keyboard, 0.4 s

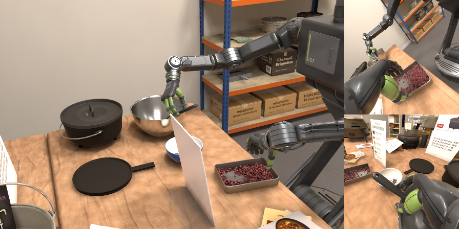R 8 658 1346, 42 84 -34, -62 -2 -79, 43, tips 12 19 124, 23 77 125, 6 77 125, -10 43 56, -22 42 51. L 274 667 981, -4 98 20, 14 20 -97, 56, tips 15 -11 124, 21 -82 125, 4 -82 125, -13 -82 122, -27 -84 109. Camera 1558, -2 45 89, 100 5 0

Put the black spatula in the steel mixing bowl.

R> a1 r1 z4 middle -3 1 0 L> x1
